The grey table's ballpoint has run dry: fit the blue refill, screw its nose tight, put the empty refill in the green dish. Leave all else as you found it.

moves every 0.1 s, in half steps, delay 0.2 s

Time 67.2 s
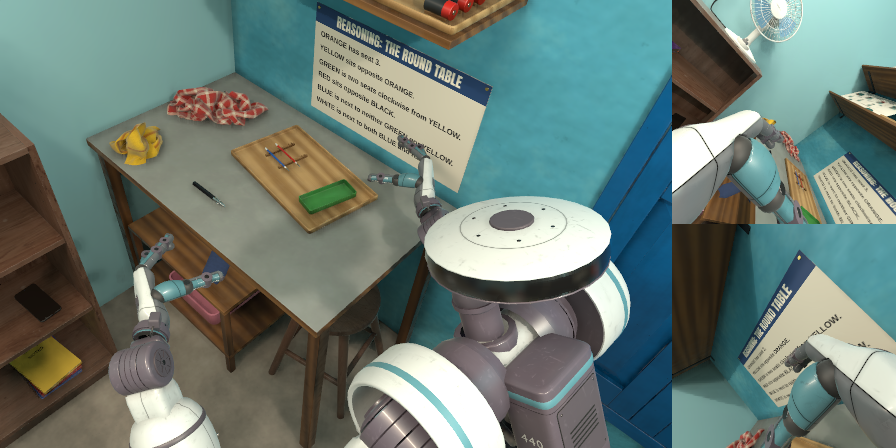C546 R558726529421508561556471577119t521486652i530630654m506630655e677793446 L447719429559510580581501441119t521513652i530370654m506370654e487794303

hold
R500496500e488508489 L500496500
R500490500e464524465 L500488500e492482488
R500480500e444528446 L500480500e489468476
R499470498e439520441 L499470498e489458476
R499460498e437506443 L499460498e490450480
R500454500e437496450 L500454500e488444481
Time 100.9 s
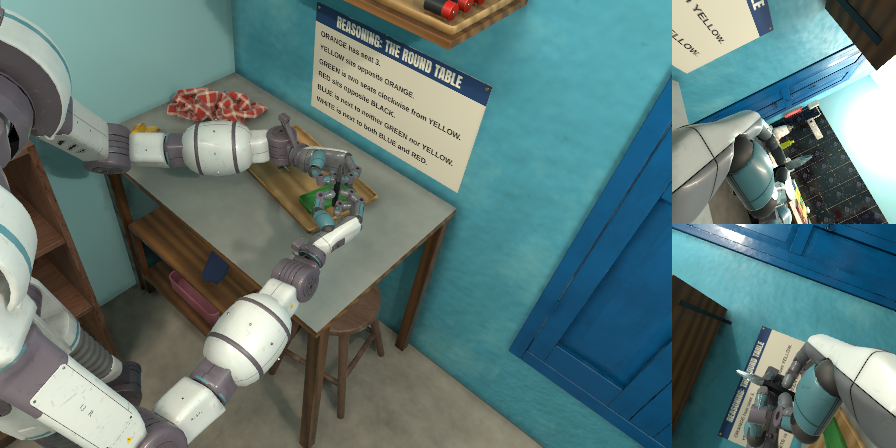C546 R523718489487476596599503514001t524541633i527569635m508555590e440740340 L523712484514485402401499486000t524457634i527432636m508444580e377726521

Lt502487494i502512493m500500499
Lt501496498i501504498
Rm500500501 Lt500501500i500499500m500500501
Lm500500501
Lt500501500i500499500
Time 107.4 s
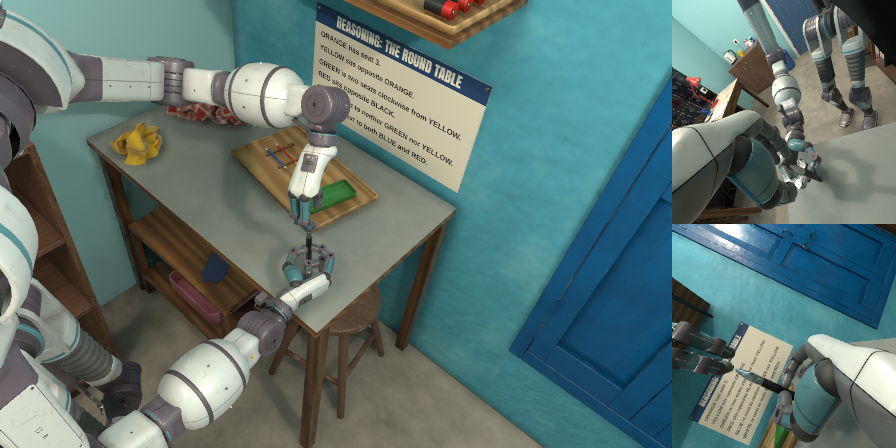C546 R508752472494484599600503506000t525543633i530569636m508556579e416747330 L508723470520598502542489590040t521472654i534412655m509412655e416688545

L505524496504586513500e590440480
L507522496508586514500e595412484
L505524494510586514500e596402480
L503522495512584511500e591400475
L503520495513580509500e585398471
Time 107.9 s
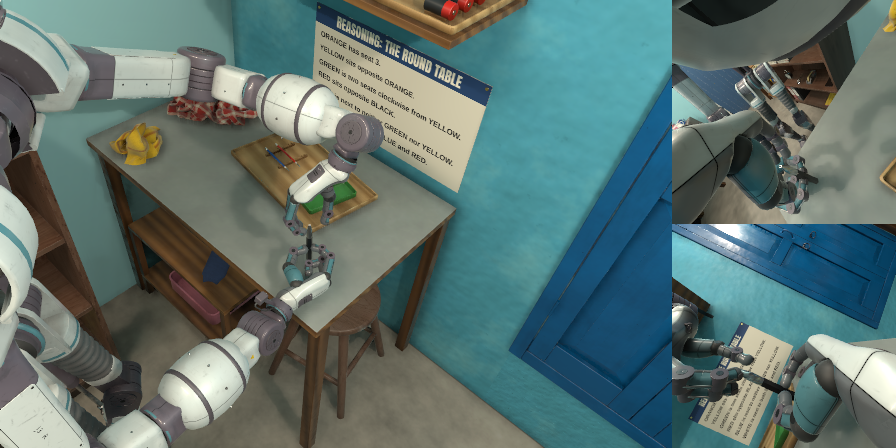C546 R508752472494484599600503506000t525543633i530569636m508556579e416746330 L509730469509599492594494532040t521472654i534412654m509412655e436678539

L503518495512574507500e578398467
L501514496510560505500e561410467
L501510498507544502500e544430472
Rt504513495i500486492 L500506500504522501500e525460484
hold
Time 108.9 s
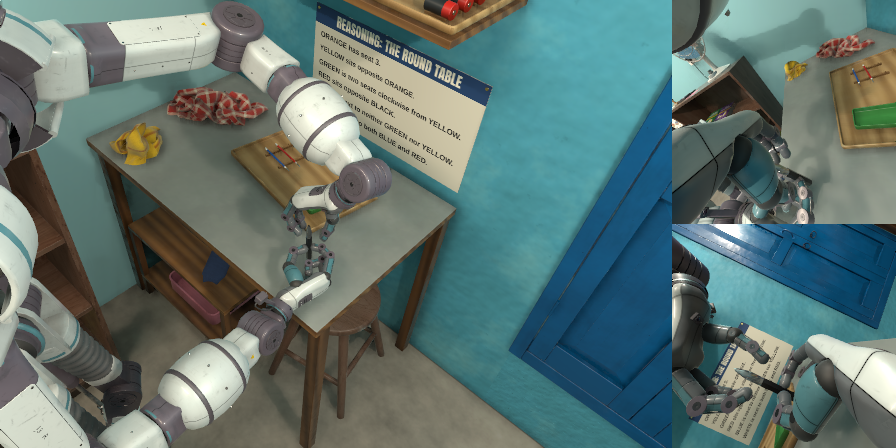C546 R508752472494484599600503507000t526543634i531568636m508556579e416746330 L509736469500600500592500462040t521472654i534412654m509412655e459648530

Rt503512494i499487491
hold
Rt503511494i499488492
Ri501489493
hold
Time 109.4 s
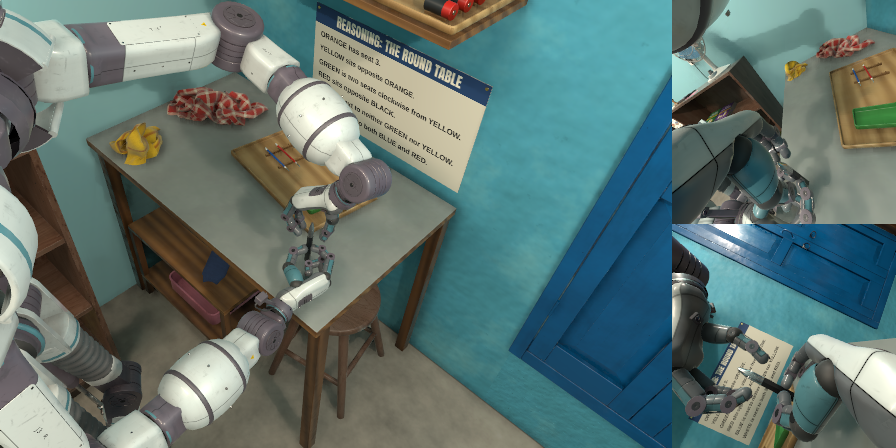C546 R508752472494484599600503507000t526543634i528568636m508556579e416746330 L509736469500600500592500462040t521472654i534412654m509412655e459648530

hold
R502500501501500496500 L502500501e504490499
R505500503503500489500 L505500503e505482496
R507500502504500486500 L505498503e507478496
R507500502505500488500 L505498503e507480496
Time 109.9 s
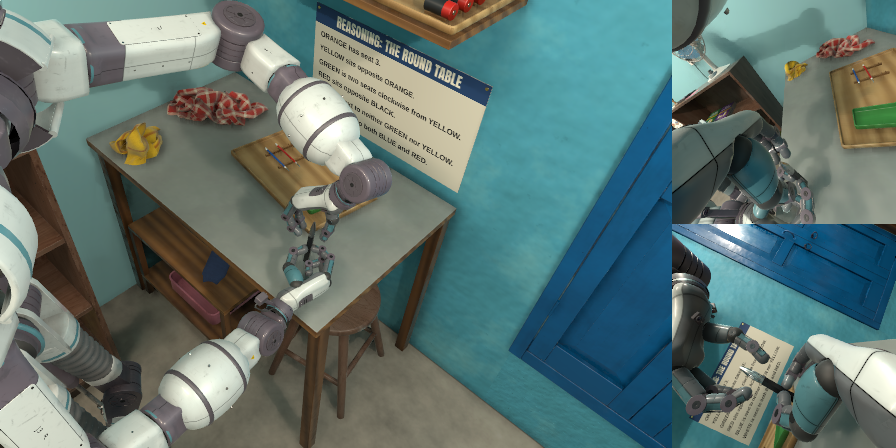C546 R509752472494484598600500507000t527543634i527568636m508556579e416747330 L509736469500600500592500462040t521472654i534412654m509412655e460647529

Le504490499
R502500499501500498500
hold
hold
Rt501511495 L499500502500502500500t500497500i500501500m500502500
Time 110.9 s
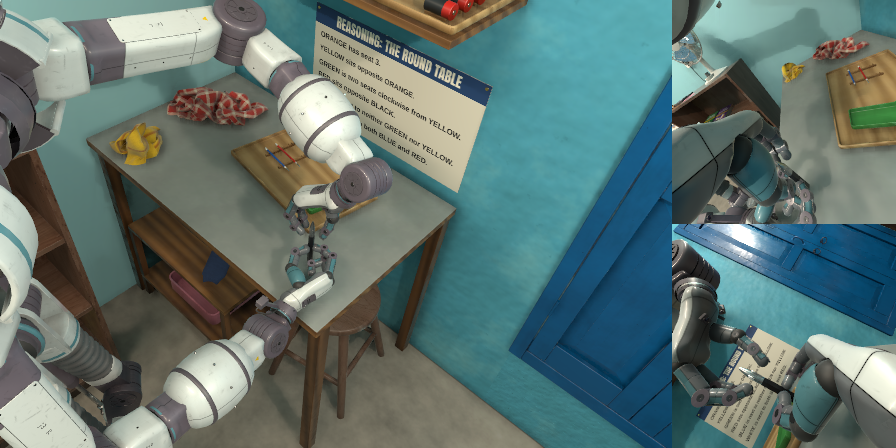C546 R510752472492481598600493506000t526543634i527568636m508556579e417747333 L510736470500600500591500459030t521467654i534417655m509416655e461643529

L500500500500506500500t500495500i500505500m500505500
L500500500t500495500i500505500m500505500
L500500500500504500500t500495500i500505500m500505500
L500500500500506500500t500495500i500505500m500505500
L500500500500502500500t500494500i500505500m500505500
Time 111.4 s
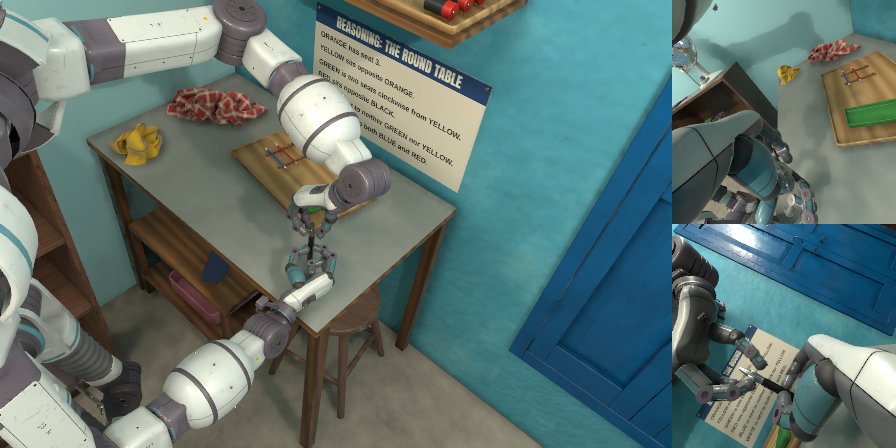C546 R510752472492481598600493506000t526543634i527568636m508556579e417747333 L510735470500600500589500455015t522459654i534424655m509424655e461643529

L500500500502496499500t500494500i500505500m500505500
L498502501500494500500t500494500i500506500m500506500
L500500500500496500500t500499500i500501500m500506500
L501500502500494500500t500497499i499502499m500501499
L500500500500494500500t501492497i499504498m500501498
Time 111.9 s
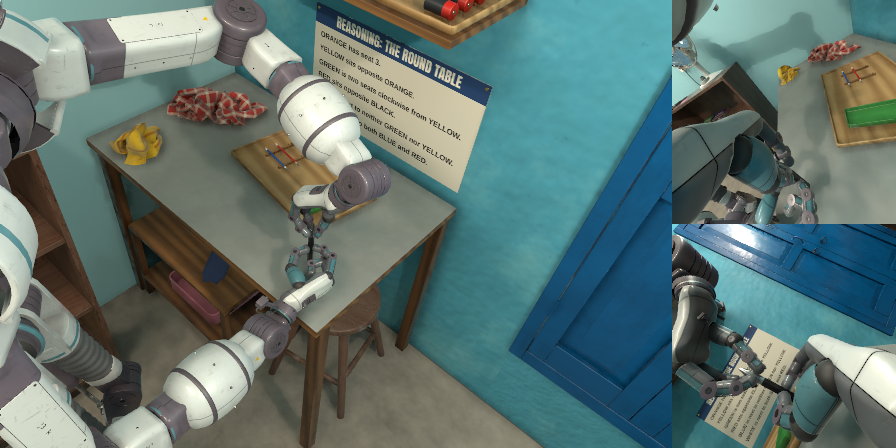C546 R510752472492481598600493506000t526543634i527568636m508556579e417747333 L509736470500600500590500455002t521453654i534430655m509432655e461643529

L500502500500494500500t501489496i499506498m500501498
L500500500500488500500
L501500502500448500500m500503498e487508512
L501500504500406500500m500503499
L502498506498384501500e453520545
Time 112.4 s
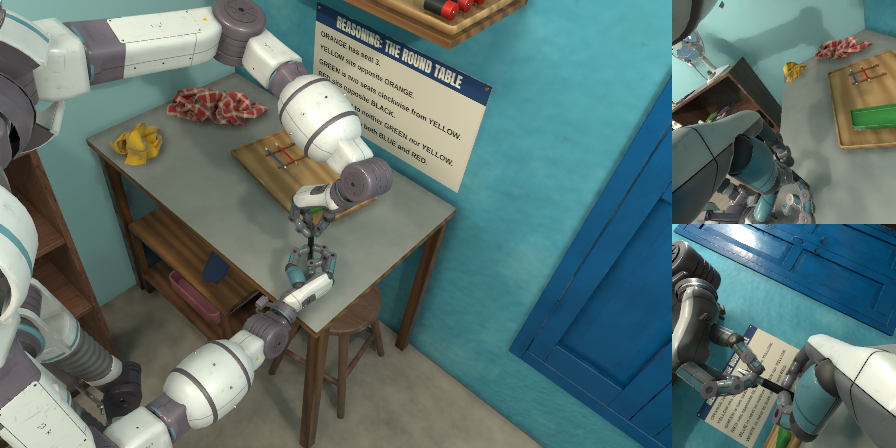C546 R510752472492481598600493506000t526543634i527568636m508556579e417747333 L510736470500600500592500461000t521451653i534430655m509432654e461644529

R499502502 L500500506498380501500t502491497m500503499
L500498506498380499500t503490497i498506498m500504498e424510566
L498498507498378499500t503489497
L497496505498378499500e399500574
L497498503496380499500
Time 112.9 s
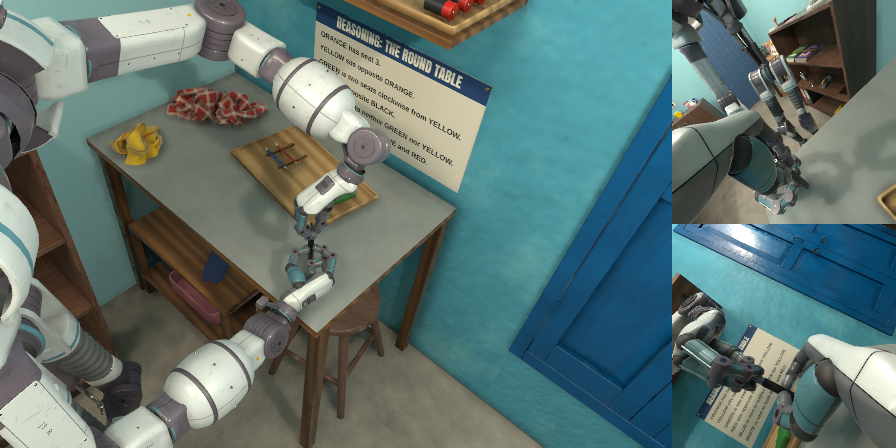C546 R510752473492482598600493507000t526543634i527568636m508556579e417747333 L510736471500600502578499563000t520450652i534431655m509432654e448648540

Rt500511495 L497496503495388497500e398488564
L497498503497398497500
L498496501497410497500
L498496499497422497500e438478531
L498498499497432497500
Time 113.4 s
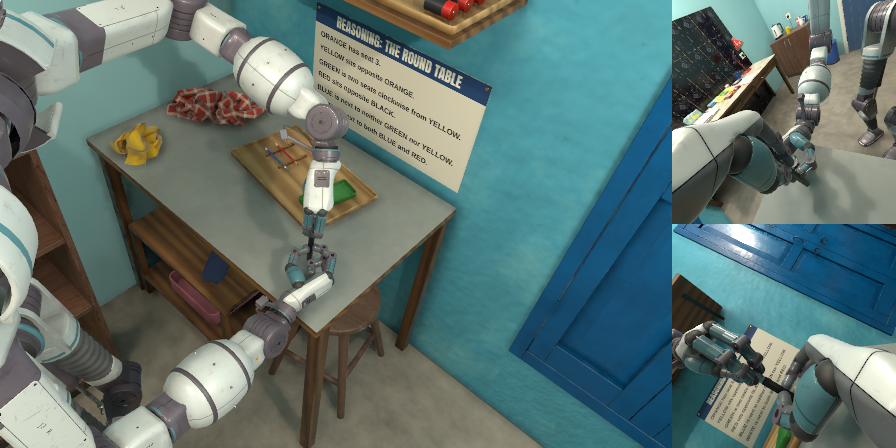C546 R509752473492481598600493507000t526543634i527568636m508556579e417747333 L509736472498600502488498599000t520449653i534431655m509433654e424646556

L498498499497438497500
L498498499499442496500
L498498499499446496500
L499498498499448498500
L499498498500446500500
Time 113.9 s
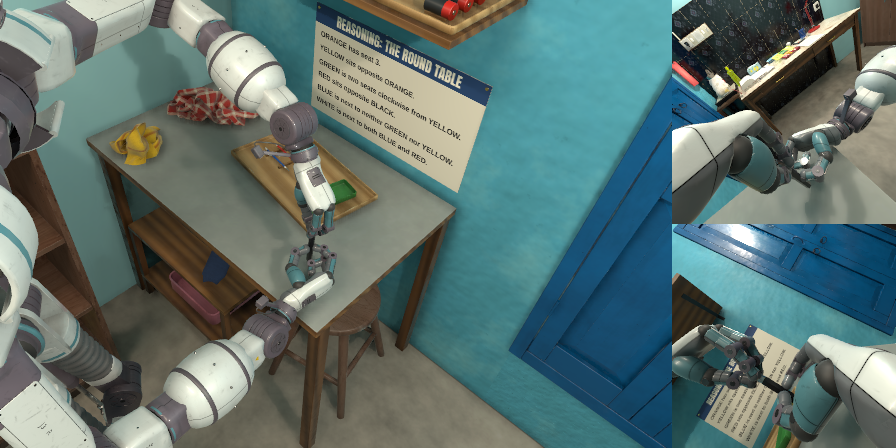C546 R510752473492481598600493507000t526543634i527568636m508556579e417747333 L509736471499600500434499576000t520449653i534431655m509433654e413641562

L499498498502442499500
L499498498501440498500
L499498498501432498500
L499498498501424498500
L501500498502416499500
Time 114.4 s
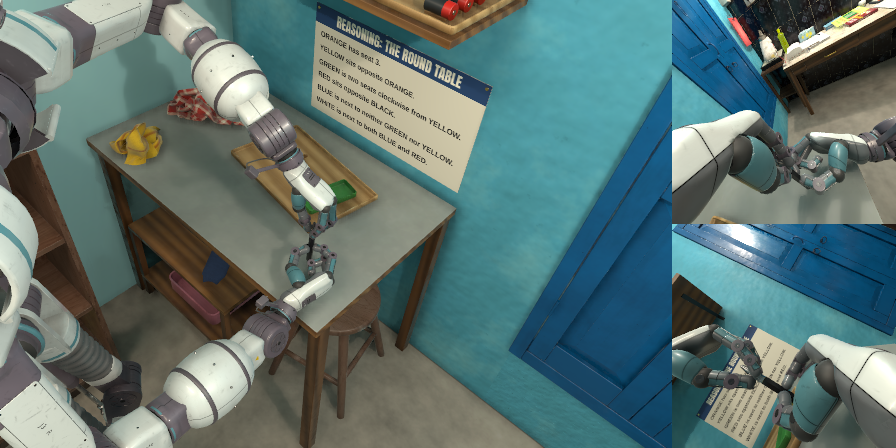C546 R510751473492482598600493507000t526543634i527569636m508556579e417747333 L508736471499600500406499533000t520449653i534431655m509433654e409647562

L501500498502404499500e561548465
L503500497502394499500
L503500495504386501500e600560435
L501500496504396501500
Rt499510495 L501498496504438501500
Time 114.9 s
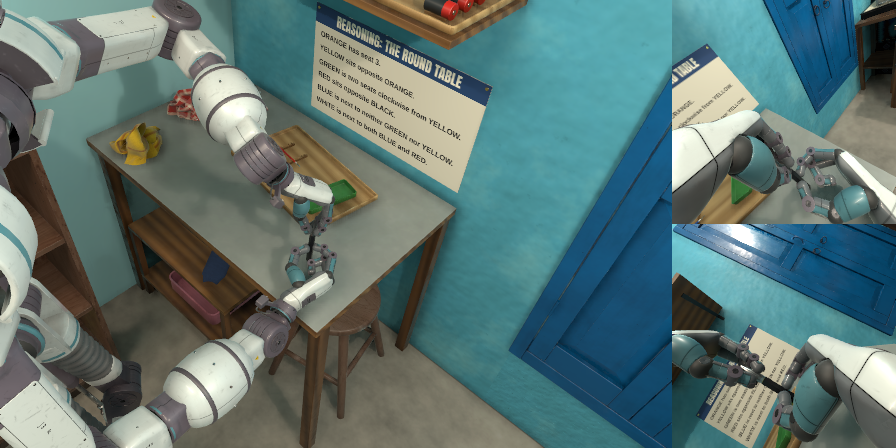C546 R510751473492482598600494506000t526543634i527569636m508556579e417747333 L508735470500600498413499450000t520449653i534431655m509433654e419659556

L499500498505478503500
hold
hold
L500500500502498501500t503491497i499505498
L500500500501496502500t502500499i499499499m500496500
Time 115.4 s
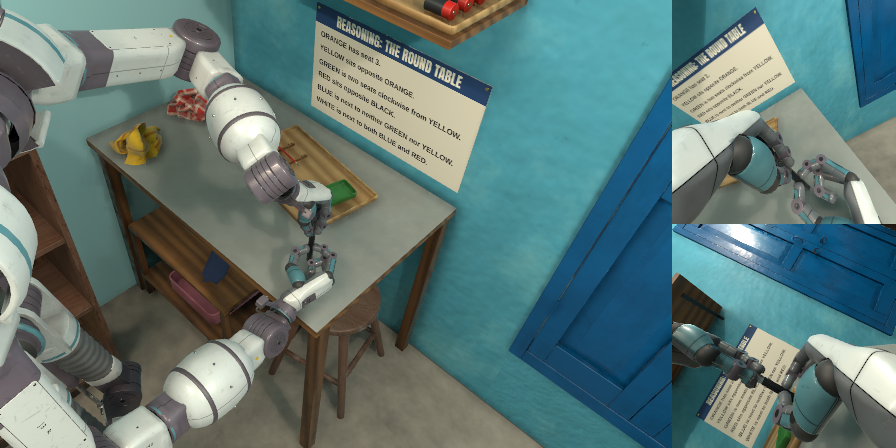C546 R509751473492482598600493506000t526543634i527569636m508556579e417746333 L508735470500600500438500421000t520449653i534431655m509433654e431667547

L500500500500494500500t502513500i500490500m500487500
Lt501518500i500487500m500488500
Lt500520501i500488500m500485501
L500500500501510502500t500512500i500491500m500490501e498486507
L500500500501550502500t500505500m500494501
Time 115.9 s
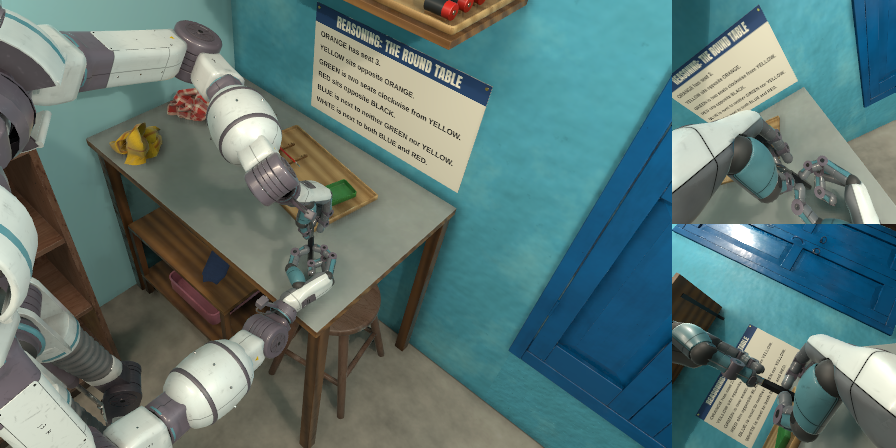C546 R509752473492482598600493506000t525543634i527569636m508556579e417747333 L508735470500600500441500419021t521462653i534420655m509422653e432668546

L499498502500592500500i500498500e426446561
L495500506498612501500t500499500
L495498506498614499500e403438560
L497496505497604497500
L501498504496590499500
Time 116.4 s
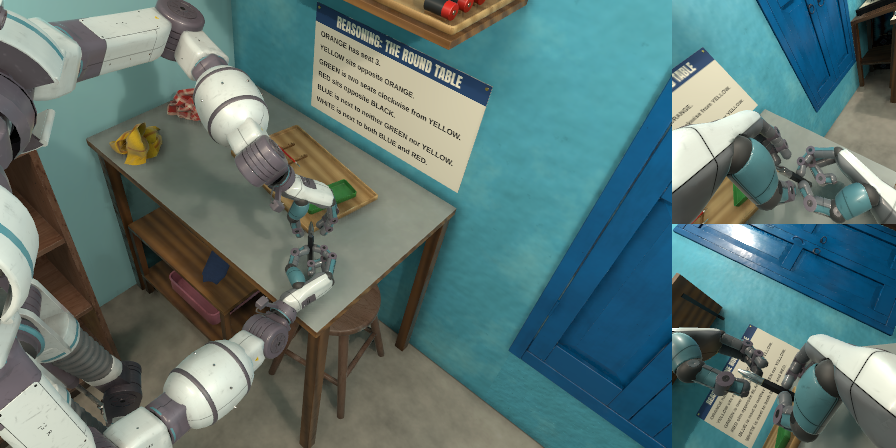C546 R509752473492482598600493507000t525543634i527569636m508556579e417747333 L508736470498600502404499472035t521470653i534414655m509414655e421659555

L501504502496580501500e466458520
L502500501496572499500
L503498503496566499500
L501500502496560501500
L502498501496554501500e522460498
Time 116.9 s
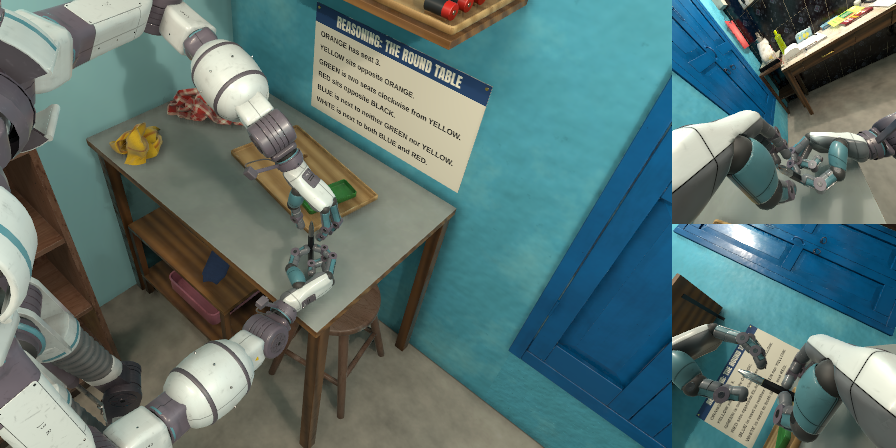C546 R510752472492481598600493506000t525543634i527569636m508556579e417746333 L508736471500600502411499546035t521469653i534414655m509414655e409647562

L502500499498552501500
L504500501498552501500
L502500499499554502500e528496490
Rt499510495i503488492 L502500501499558502500
L502500499499562502500e539510482
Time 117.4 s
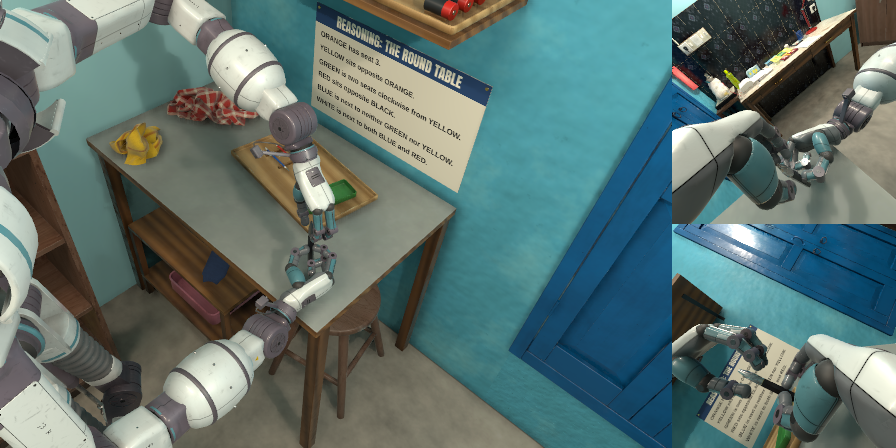C546 R510752473492481598600493506000t525543634i527569636m508556579e417747333 L509736471501600501440500580035t521469653i534414655m509414655e413639562

L502502499501568502500
L503500497501580502500
L503504497501592502500e577522458
L505502496501604502500
L505500494501614502500e603508434
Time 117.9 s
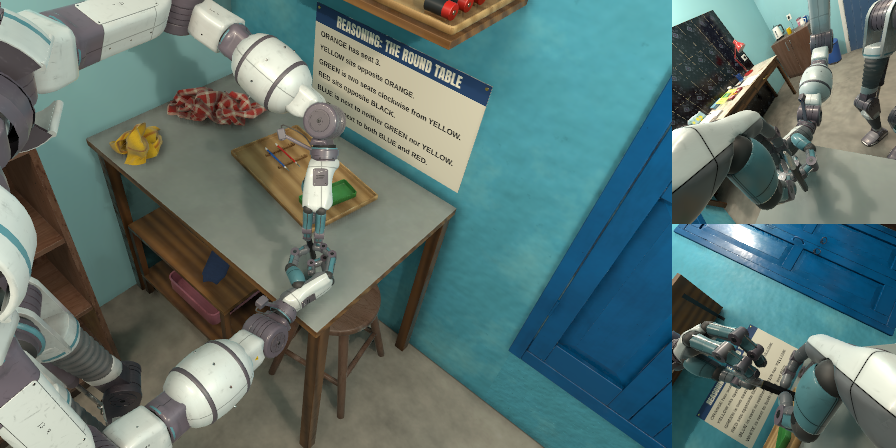C546 R509752473492482598600493506000t524543634i530568636m508556579e417746333 L509735471501600500504500600035t521469653i534414655m509414655e424643557

L502502493503620503500
L502500493503620503500e601494424
L500502494503620503500
L501500496504620501500i499502500e578482431
L499500496504620501500
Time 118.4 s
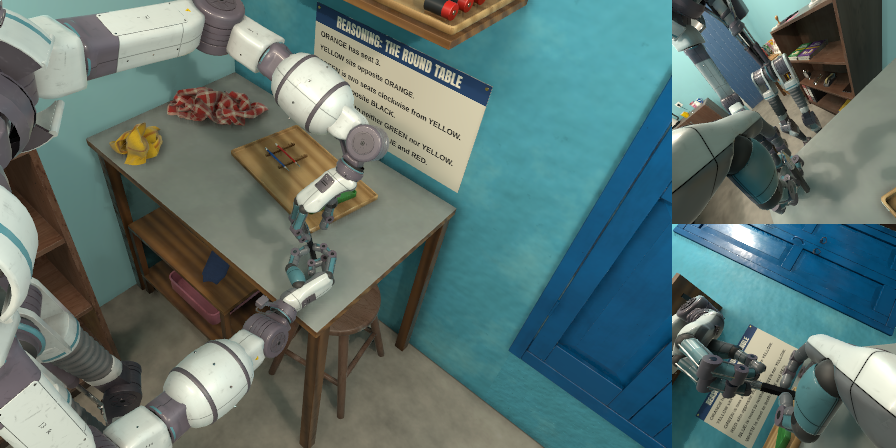C546 R510752473493482598600493506000t523542634i530568635m508556579e417747333 L510735470501600498588500547035t521469653i534413655m509414655e448645541

Rt502511495i499489494 L498498494504614501500i500501500e550474450
L498502494504576501500
hold
Li500499500
hold
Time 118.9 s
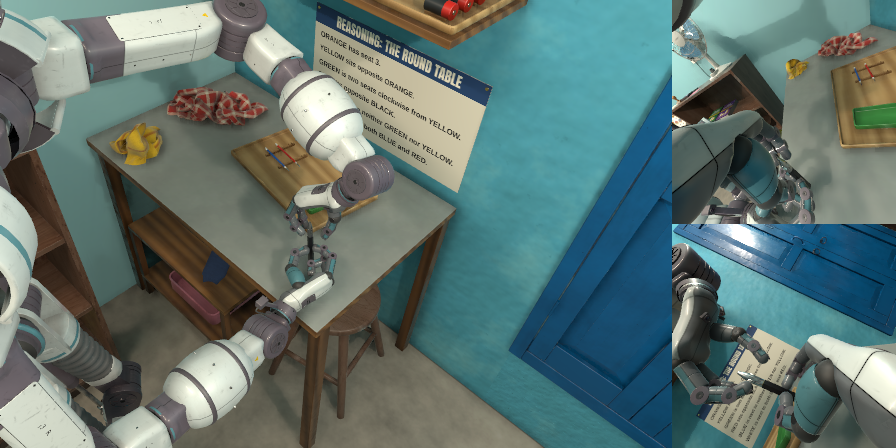C546 R509752472492481598600493506000t523543634i527568636m508556579e417747333 L510735469500600499593500462034t521469653i534415655m509414655e461640529

Li500502500m500502500
L494500502500504500500t500496500i500505500m500505500
L491500505500506500500i500505500m500505500
R500500500 L491500505500506500500i500505500m500505500
L496500501500504500500t500497500i500505500m500505500
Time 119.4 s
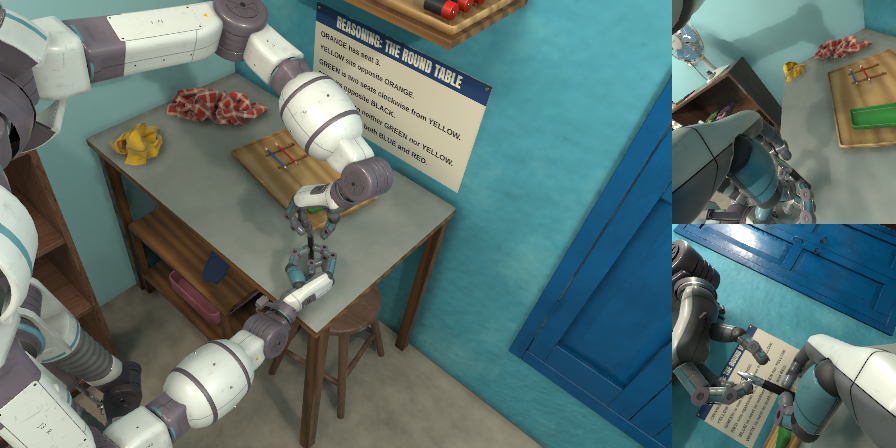C546 R510752472492481598600493506000t523543634i527568636m508556579e417747333 L509735470500600500592500460030t522468653i534418655m509417655e462640528

L500500500500504500500t500497500i500505500m500505500
L502500499500506500500t500497500i500506500m500505500
L499500498500506500500t500497500i500506500m500505500
L499500498500506500500t500497500i500506500m500505500
Lt500496500i500506500m500505500
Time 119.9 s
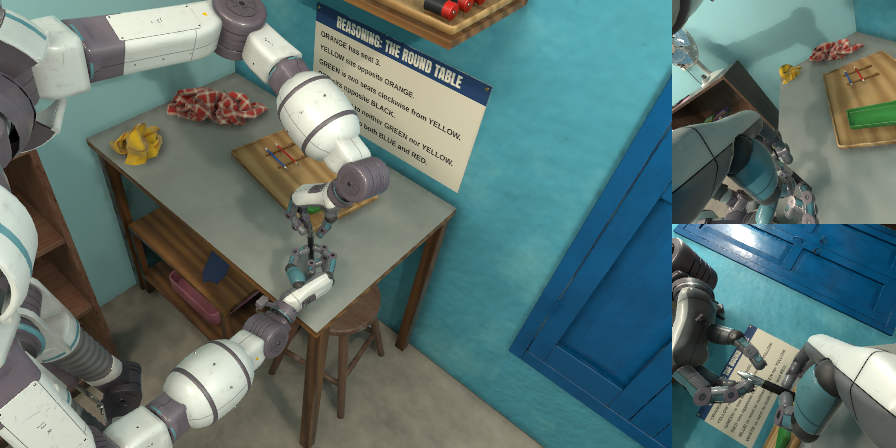C546 R510752473492481598600493506000t523543634i527568636m508556579e417747333 L509735470500600500590500456018t522463653i534425655m509425655e461640529

Li500506500m500506500
L500500500500498500500t499496500i500500499m500506499
L500500500500496500500t499496500m500506499
L500500500500494500500t500496500m500500499
L500500500500494500500t500496500
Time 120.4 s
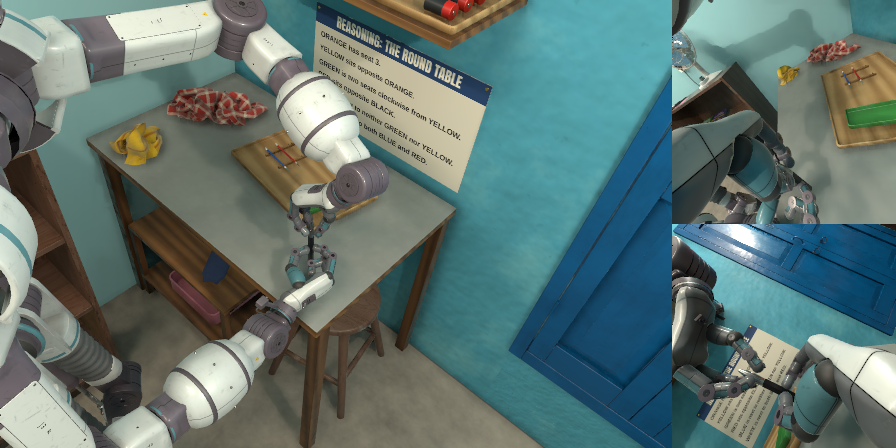C546 R510752472492481598600493506000t524543634i527569636m508556579e417747333 L509735470500600500589500455006t521458653i534431655m509432655e461640529

L500500500500494500500t500496500i500499500m500498500
L501500502500490500500t500496500
L501500502500452500500t500496500e489506512
L501500504500410500500t500498500i499501500m500501500
L502500506500386500500t501496498i499503499m500503498e455520545
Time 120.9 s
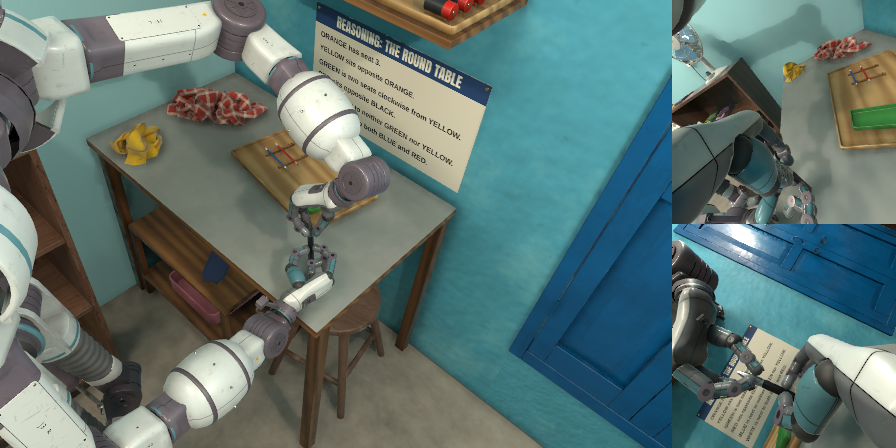C546 R510752473492481598600493506000t524543634i527568636m508556579e417747333 L509735470500600500593500464003t521453653i534428654m509432654e461641529

L500500508498380501500t501493497i499505499m499505498
L500498506498378501500e426512566
L500498506498378501500t501493498i499505499
L497496505496380499500i499505498m500501499e401500573
L497498503495380497500i499506498m501500500
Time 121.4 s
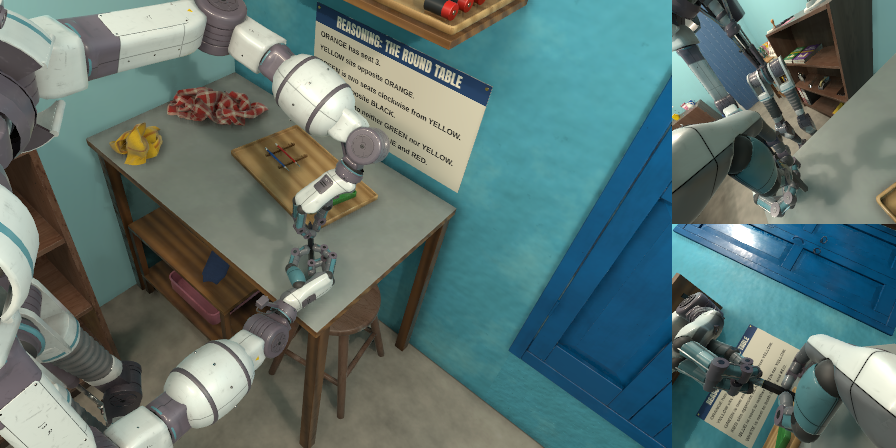C546 R510752473492482598600493507000t524543634i527568636m508556579e417747333 L509736471500600502579499562000t521451652i534429655m508435653e449645541

L497496503497386497500e396488564
L494498502497396497500
L498496501495408497500t502493498m500501500e423478542
L498496499495422497500
L498498499497434497500
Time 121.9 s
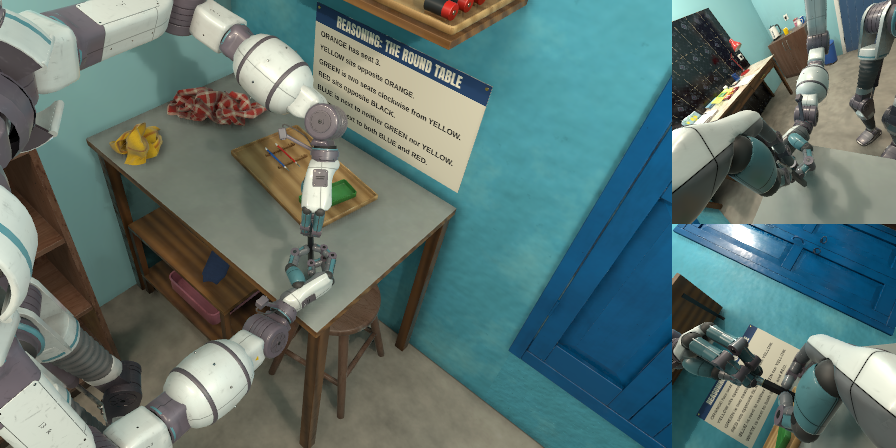C546 R510752473492481598600493507000t524543634i527568636m508556579e417747333 L508736472499600502489498599000t520451652i534430654m509435653e425643556

L498498499499442496500
L498498499499446498500
L498498499499448498500
L498498499499450498500
L499498498499448498500
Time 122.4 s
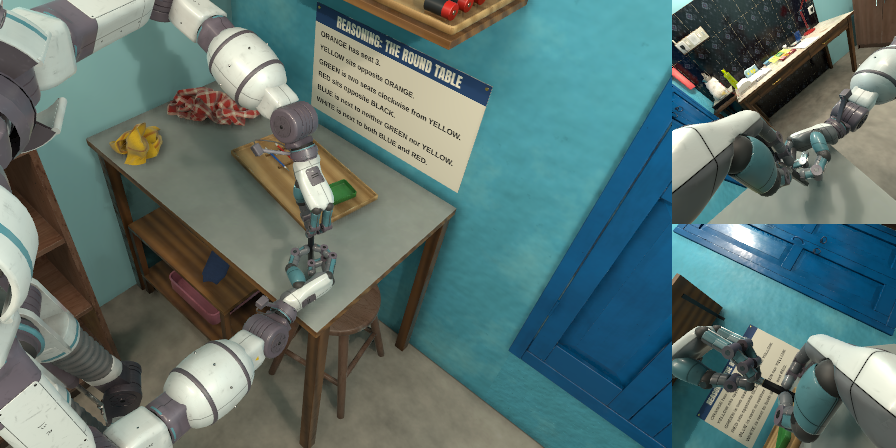C546 R510752473492481598600493507000t524543634i527568636m508556579e417747333 L508736472499600501437499578000t520451652i534430654m509435653e414638561

L499498498500446500500
L499498498502444499500
L499498498501436498500
L499498498501428498500
L499500498501422498500t503493498
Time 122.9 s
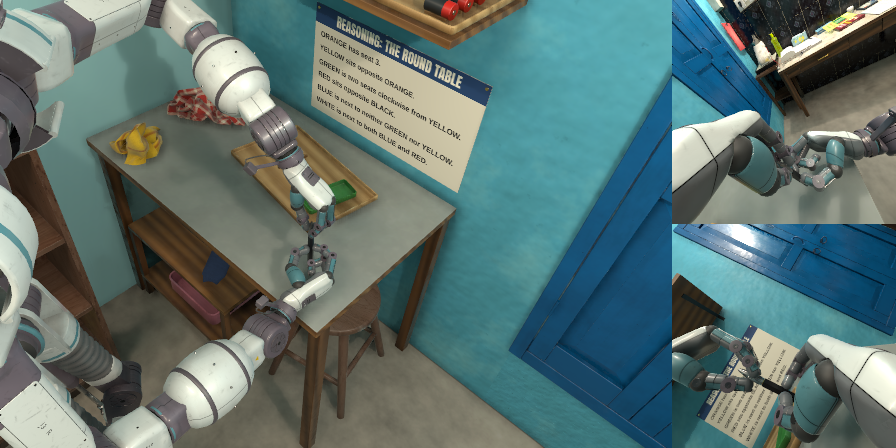C546 R510751473492481598600493507000t524542634i527568636m508556579e417747333 L507735471499600500408499539000t520451652i534430654m509435653e410642563

L501500496502410499500e550544473
L501500496502398501500
L502498493502388501500e598552444
L500502494504384501500
L501500496506416500500
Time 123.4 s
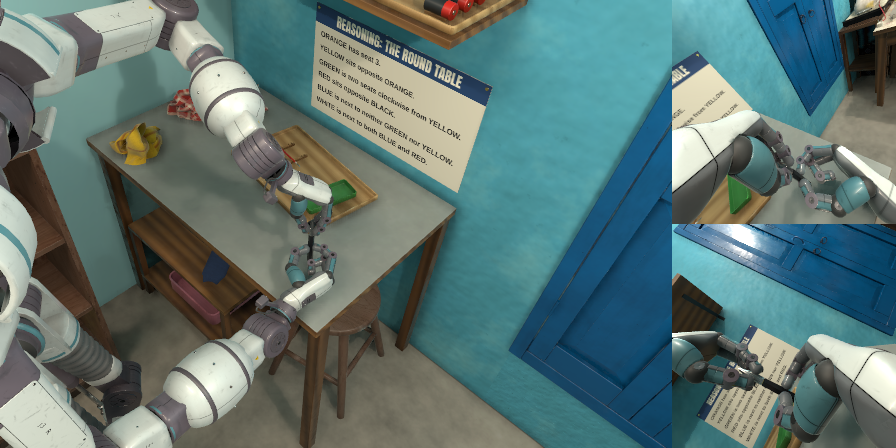C546 R510751473492481598600493506000t524542634i527568636m508556579e417747333 L507735471500600498408499460000t521451652i534430654m509435653e418654558

L499498498505462503500
hold
Lt503493498i498506498
L499500498502500501500t503496499i498505498m500499500
L501500498
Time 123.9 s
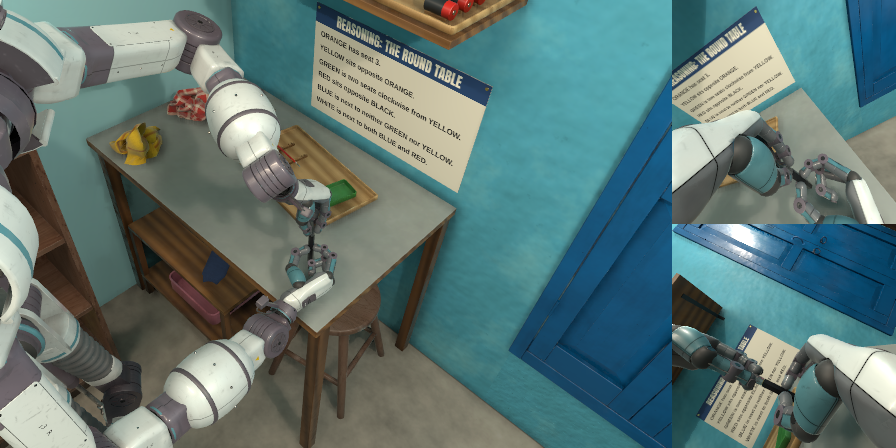C546 R510751473492482598600493506000t524542634i527568636m508556579e417747333 L508735470500600499438500421000t521451652i534430654m509435653e432663548

Lt502497499i499503499
L500500500500498500500t500499500i500501500m500501500
L498500501500496500500t499500500i501500500m501500500e507496496
L500500500500494500500t500501500i500499500m500499500
L502498499500494500500m500498500
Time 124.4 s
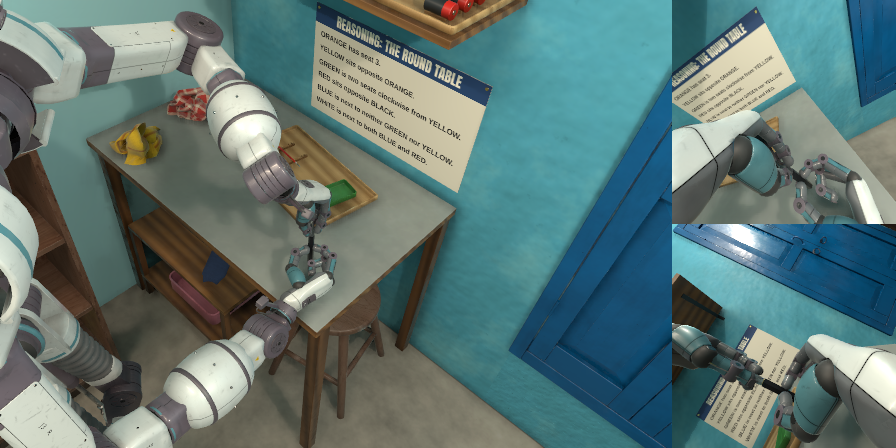C546 R510752473492482598600493506000t524542634i527568636m508556579e417747333 L508735470500600500439500421000t521452653i534429655m509435653e433663547

L500500500501494502500t501501500i500499500m500498500
Lt500504500i500496500m500495500
L501500502500500500500t500508500i500492499m500488500
L501500502500504500500t500511500i500487499m500483500
L500500500500506500500t501513501i499488500m500481501
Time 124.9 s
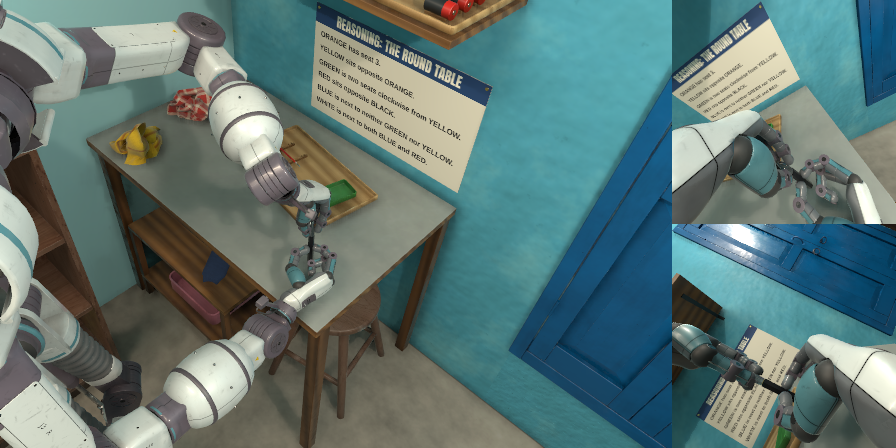C546 R510752473492481598600493506000t524542634i527568636m508556579e417747333 L508735470500600500442500418005t521455653i534426655m509432653e434663546

L500500500500518500500t501510500m500490501
L499500502500560500500i500499501m500497501e451466539
L497500503500598500500t500503500
L495498506499614498500e400440565
L495498506498612499500i500501500
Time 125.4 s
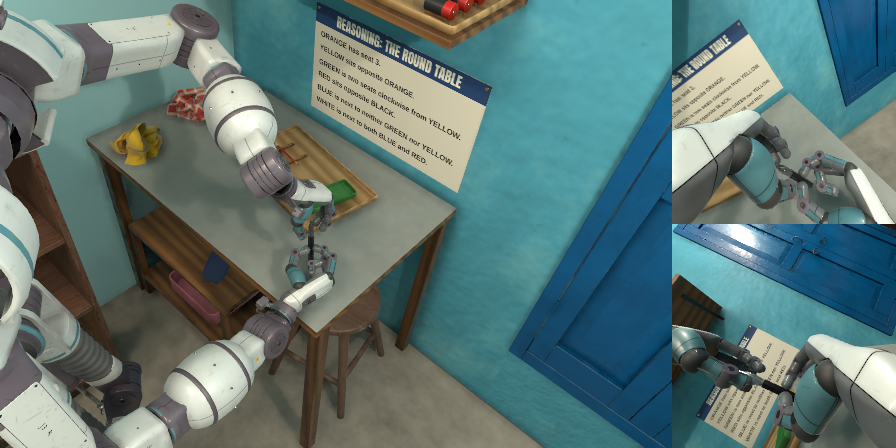C546 R510752472492481598600493506000t524543634i527568636m508556579e417747333 L508735470499600501421500439035t521469653i534413655m509413654e430660550

L501496504496602499500
L502498501496590499500e448454528
L502498501496578499500
L502498501496570499500
L502498501496562501500
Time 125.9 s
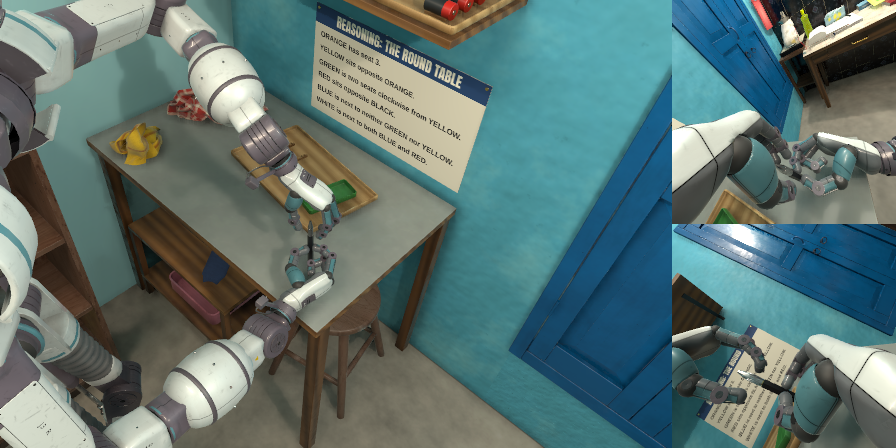C546 R510752473492482598600493506000t524543634i527568636m508556579e417747333 L507736471499600502403499526035t521470653i534414655m509414654e411647561

L502498501496556501500e514460498
L502498501496552501500e525454495
L504498501498550501500
L504502501498548501500
L504498499498550501500e526494490
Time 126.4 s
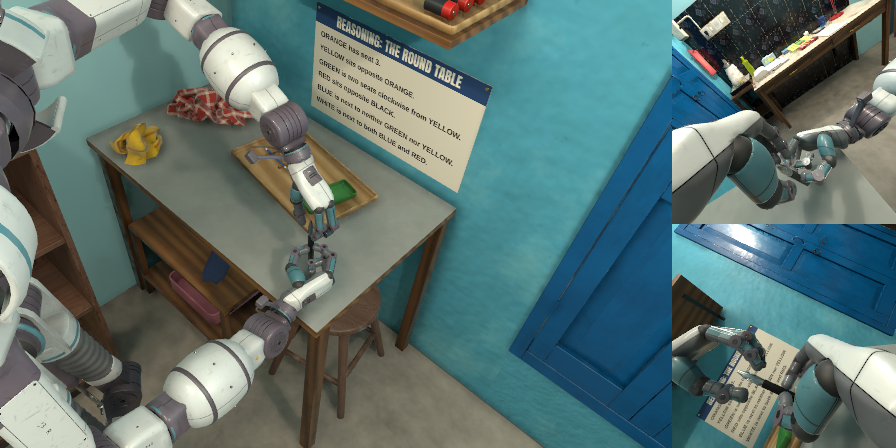C546 R510752473492481598600493506000t524543634i527568636m508556579e417747333 L508735472500600501430499572035t521470653i534414655m509414654e412636562

L502498499499556502500
L502500499501560502500
L502502499501566502500e540524480
L504500499501580502500
L506500498499594502500e575520459
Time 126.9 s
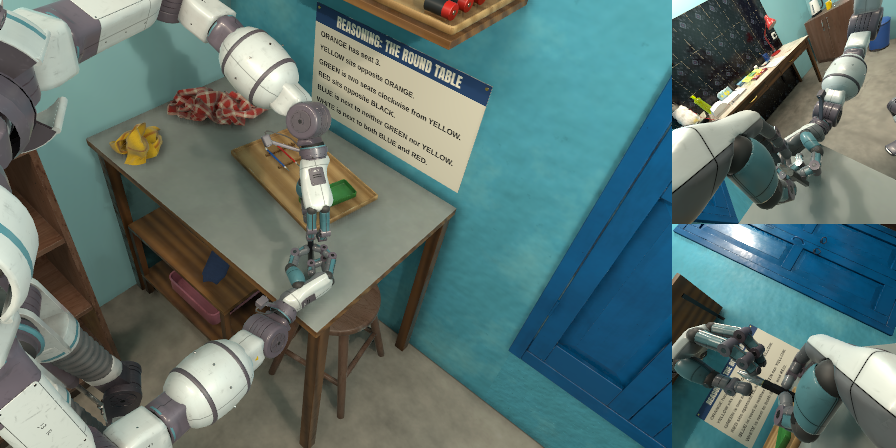C546 R510752473492482598600493506000t524543634i527568636m508556579e417747333 L508735472500600501473499596035t521470653i534414655m509414654e419637560

L505502496499606502500
L505502494501614502500e602510434
L504500493502618501500
L502500493504620501500e600494422
L500500494505620503500e592488425
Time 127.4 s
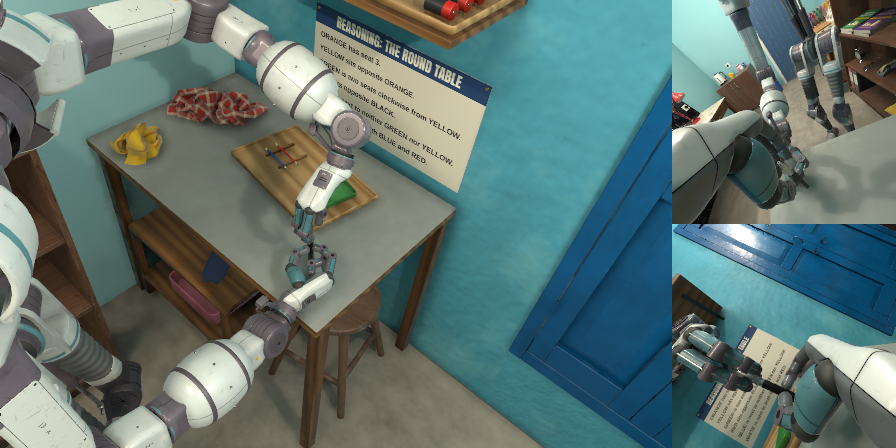C546 R510752473493481598600493506000t524543634i527568636m508556579e417747333 L509735471501600499560500580035t521470653i534414655m509414654e438642549

L500498494504620501500e580482431
L500500494504620501500
L500498494504614501500e551476447
L499500496504576501500
L499500498504532501500
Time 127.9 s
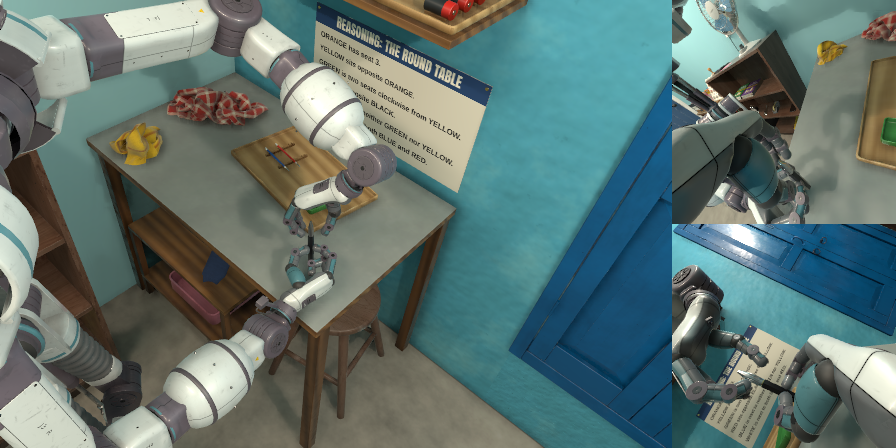C546 R510752473493481598600493506000t524543634i527568636m508556579e417747333 L510735470501600498599499485035t521470653i534414655m509414654e458640532

hold
hold
hold
hold
L499498498
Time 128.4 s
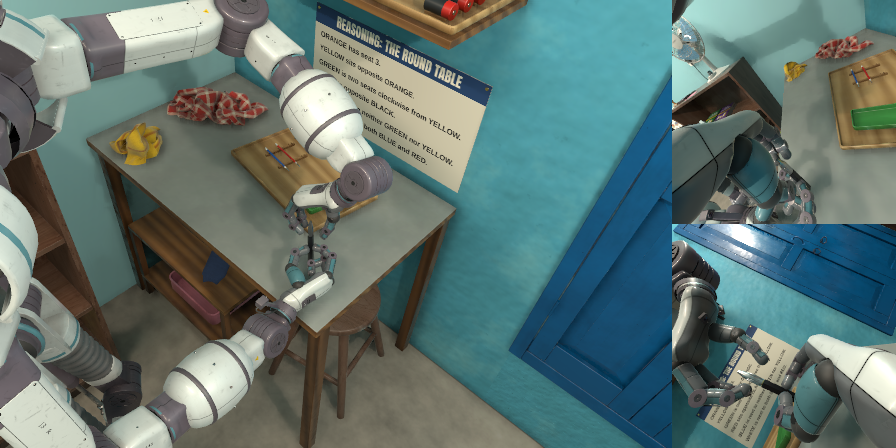C546 R510752473492481598600493506000t524543634i527568636m508556579e417747333 L509735470500600500592500462035t521470653i534414655m509414654e462637528

L499498498
hold
hold
R499496502505500503500 L500496500
R497492505508500506500 L498492501
R495492506509500508500 L499490502
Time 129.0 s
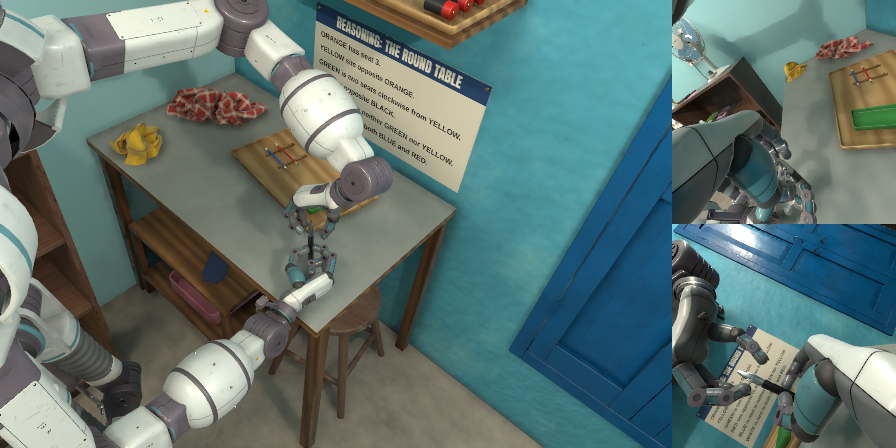C546 R510752473492481598600493506000t524543634i527568636m508556579e417747333 L509735470500600500592500462035t521470653i534414655m509414654e462637528

R497492505508500506500 L499492502
hold
R500498500
Rt502511495i502489492
hold
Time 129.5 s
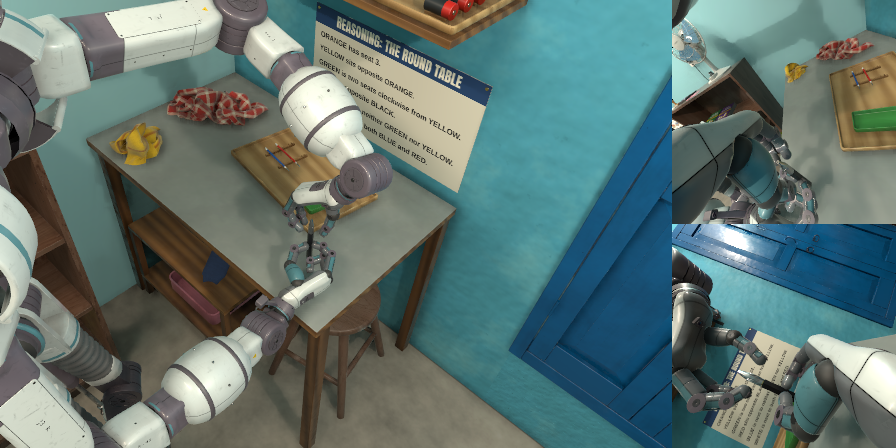C546 R509750474493475597600498506000t524543634i527568636m508556579e416747335 L509733470500600500592500462035t521470653i534414655m509414654e462636529

Lt500498500i500503500m500501500
L497504503500502500500t500495500i500506500m500505500
L495506504500504500500t500495500i500506500
L497506503500506500500t500495500i500506500m500505500
L498502501500506500500t500496500i500506500m500505500
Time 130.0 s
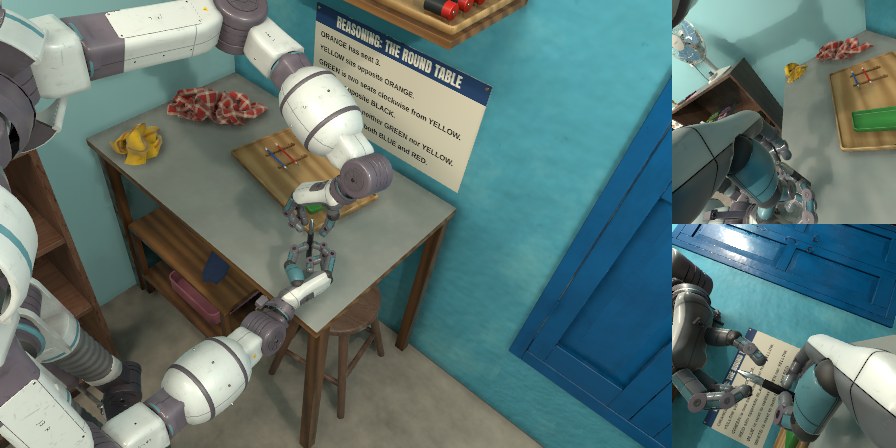C546 R509750473493475597600498506000t524543634i527568636m508556579e415747335 L509733470500600500592500462033t521469653i534416655m509414654e462636529

L499500498500506500500t500496500i500506500m500505500
L499500498500506500500t500496500i500506500m500505500
L500500500500506500500t500496500i500506500m500505500
L500500500500504500500t500495500i500507500m500505500
Lt500495500i500507500m500505500
